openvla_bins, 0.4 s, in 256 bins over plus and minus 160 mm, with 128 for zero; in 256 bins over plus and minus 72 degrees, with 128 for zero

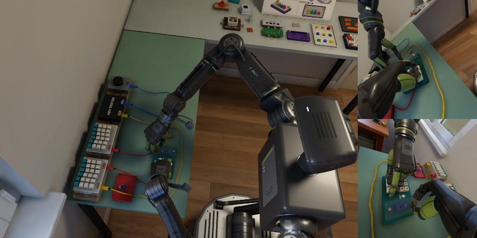R -90 117 1217, -6 58 81, -72 54 -44, 21, tips 16 29 124, 24 65 125, 6 65 125, -10 41 65, -21 39 59. L -56 231 1193, -3 46 89, -8 88 -46, 0, tips 33 -78 94, 29 -110 121, 6 -40 64, -10 -38 59, -22 -38 55. Base. Camera 1140, 4 -55 -84

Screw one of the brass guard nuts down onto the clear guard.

127 127 129 130 107 97 53 128 128 128 128 128 128 128 128 128 128 128 128 128 128 128 128 128 128 128 128 128 0 128 128 128 128 128 128 128 128 128 128 128 128 128 128 128 128 128 128
